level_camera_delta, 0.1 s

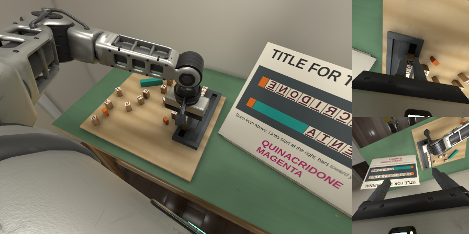R 166 32 250, 0 100 0, -85 0 52, 110. L 30 441 302, 1 100 0, -90 0 44, 17. Base. Head 32 53. Camera 495, 0 80 60, 100 0 0

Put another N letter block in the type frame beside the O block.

R500500500 L500504501500500500493 E500500
